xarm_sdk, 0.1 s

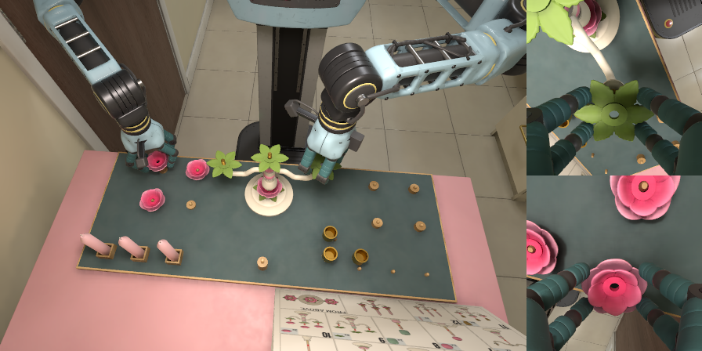R 411 -298 59, 0 0 -100, 32 -95 0, 41, tips 19 -28 131, 19 29 131, -19 28 131, -19 -28 131. L 458 79 170, 0 0 -100, -87 49 0, 37, tips 19 27 131, 19 -27 131, -19 -27 131, -19 27 131. Base. Camera 783 -6 696, -48 -5 -87, -9 100 -1
right.set_servo_cartesian([410.8, -298.1, 58.8, -179.9, 0.2, 18.5])
right.set_gripper_position(314)
right.move_thumb(18.7, -28.4, 130.8)
right.move_index(18.6, 29.1, 131.0)
right.move_middle(-18.6, 28.3, 131.2)
right.move_ring(-18.6, -27.8, 130.9)
left.set_servo_cartesian([458.2, 78.5, 169.9, -180.0, 0.2, -119.2])
left.set_gripper_position(283)
left.move_thumb(18.6, 26.6, 130.6)
left.move_index(18.6, -26.8, 130.9)
left.move_middle(-18.6, -26.9, 130.7)
left.move_ring(-18.6, 26.9, 131.1)
base.move(0.0, 0.0, 0.0)

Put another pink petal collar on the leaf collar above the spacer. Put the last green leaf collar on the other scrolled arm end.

right.set_servo_cartesian([410.7, -298.0, 58.6, -180.0, 0.2, 18.5])
right.set_gripper_position(201)
right.move_thumb(18.6, -25.1, 130.2)
right.move_index(18.6, 23.6, 130.1)
right.move_middle(-18.6, 22.8, 130.2)
right.move_ring(-18.6, -22.7, 130.1)
left.set_servo_cartesian([454.2, 71.6, 164.9, -179.9, 0.0, -119.3])
left.set_gripper_position(168)
left.move_thumb(18.6, 24.4, 130.9)
left.move_index(18.6, -22.6, 130.0)
left.move_middle(-18.6, -22.8, 130.1)
left.move_ring(-18.6, 22.4, 130.3)
base.move(-0.1, 0.1, 0.0)
